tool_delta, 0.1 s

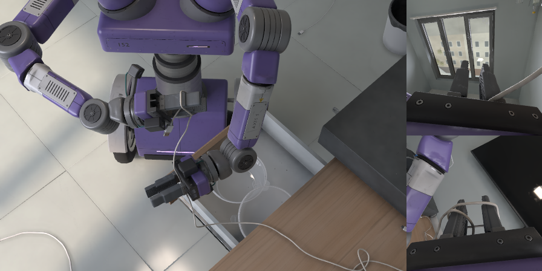R -36 939 612, 96 -28 -3, -28 -93 -23, 28. L -145 1149 496, -88 0 -47, 45 -27 -85, 22. Camera 1410, -2 87 49, 100 3 0

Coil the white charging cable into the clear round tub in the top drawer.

R502503501501500486537 L500500500
